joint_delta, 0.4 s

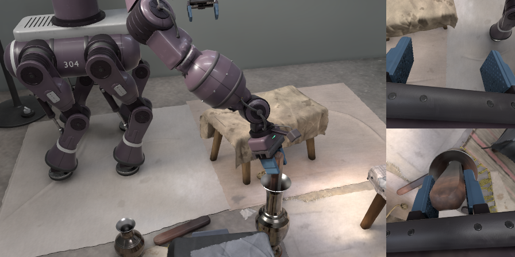R joints 40 58 -15 57 42 -30 -131, 596 -661 348, 32 -28 -91, -66 -75 0, 36. L joints 34 23 -10 122 55 -79 117, 504 78 546, -1 -73 -68, -100 1 -1, 94. Torso joints 10. Camera 303 -1500 1042, 7 84 -54, 99 -11 -5

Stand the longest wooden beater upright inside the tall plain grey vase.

R527480484445513526471490 L500500500499500500499500
